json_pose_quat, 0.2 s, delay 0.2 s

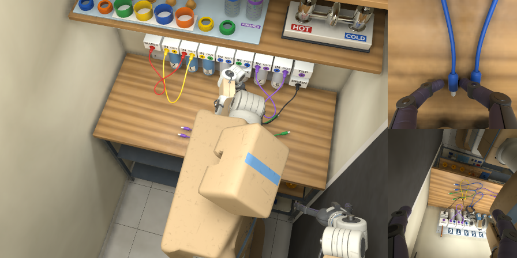R 297 37 536, -10 48 -87, -98 -21 0, 126, tips 0 -74 146, 0 74 147. L -66 667 16, 0 11 -99, -100 -1 0, 24, tips 0 20 146, 0 -21 146. Base. Camera 47 -287 1622, -15 41 -90, 97 24 -6
{"right": {"position": [0.297, 0.037, 0.536], "rotation": [0.159, -0.752, 0.609, 0.194], "gripper": 0.126, "thumb": [0.000, -0.074, 0.146], "index": [0.000, 0.074, 0.147]}, "left": {"position": [-0.066, 0.667, 0.016], "rotation": [0.040, -0.711, 0.701, 0.039], "gripper": 0.024, "thumb": [0.000, 0.020, 0.146], "index": [0.000, -0.021, 0.146]}, "base": [0.000, 0.000, 0.000]}

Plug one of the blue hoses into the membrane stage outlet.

{"left": {"position": [-0.066, 0.668, 0.014], "rotation": [0.040, -0.711, 0.700, 0.040], "gripper": 0.017, "thumb": [0.000, 0.016, 0.146], "index": [0.000, -0.016, 0.146]}}
